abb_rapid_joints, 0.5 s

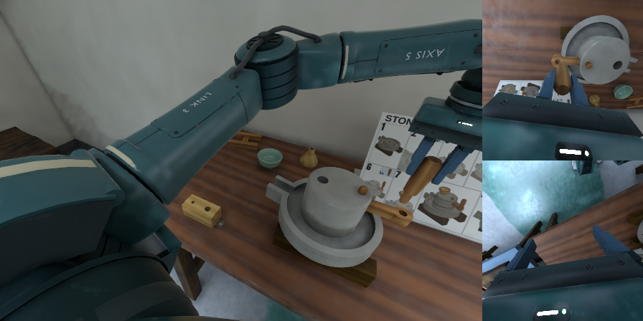R joints -7 109 26 121 -64 95 -142, 328 -351 310, 0 0 -100, 0 100 0, 110. L joints 105 6 -90 63 -77 99 -120, 522 1 296, -1 0 -100, -4 100 0, 28. Torso joints 399. Base. Head 42 38. Camera 93 58 540, 58 53 -62, 68 -74 0
T_ROB_R: MoveAbsJ [-7.1,109.4,26.0,120.9,-64.1,95.1,-142.2], vmax, fine, tool0;
T_ROB_R: g_MoveTo 110.0;
T_ROB_L: MoveAbsJ [105.2,6.0,-89.8,63.0,-77.1,98.6,-119.7], vmax, fine, tool0;
T_ROB_L: g_MoveTo 27.7;
Set_torso [399.5];
Set_base [0.0,0.0,0.0];
Set_head [42.5,38.1];

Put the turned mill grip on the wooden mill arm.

T_ROB_R: MoveAbsJ [-7.0,109.3,26.0,120.9,-64.1,95.2,-142.3], vmax, fine, tool0;
T_ROB_L: MoveAbsJ [102.8,3.4,-90.8,59.9,-78.8,96.2,-121.9], vmax, fine, tool0;
T_ROB_L: g_MoveTo 17.3;
Set_base [0.0,0.2,0.0];
